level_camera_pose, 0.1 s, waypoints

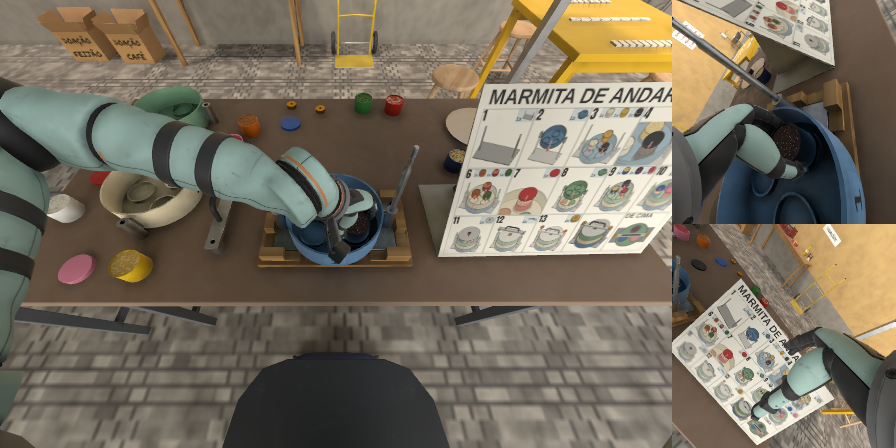R 410 98 179, 0 100 -1, -17 1 99, 81, tips 13 -10 103, 18 89 104, 3 90 105. L 37 379 219, 0 100 0, -76 0 -65, 48, tips 13 -9 105, 18 -70 105, 4 -69 105. Base. Head 0 43. Camera 435, 0 86 50, 100 0 0
R602525295500600499483501599081t500500500i500500500m500500500 L509595305500600500424500435048t500500500i500500500m500500500 B500500500 E500500

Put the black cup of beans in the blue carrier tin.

R603525295500600499483501599081 L509597305500600500424500435033t501487499i500508499m499504499 E502500
